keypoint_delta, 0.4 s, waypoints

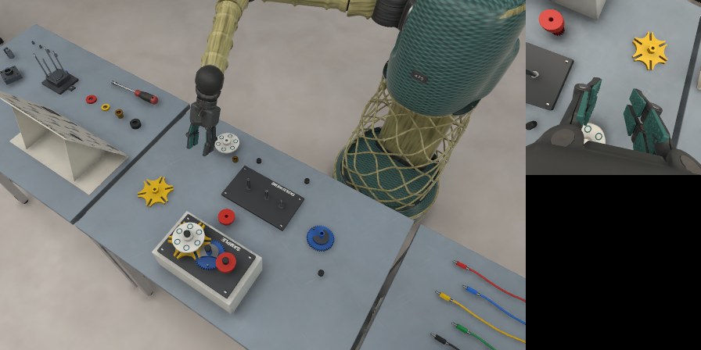R -210 1056 797, -21 90 -38, -87 1 49, 50. Camera 1173, 0 84 54, 100 0 0

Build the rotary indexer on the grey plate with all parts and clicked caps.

R530522518559499518541499451
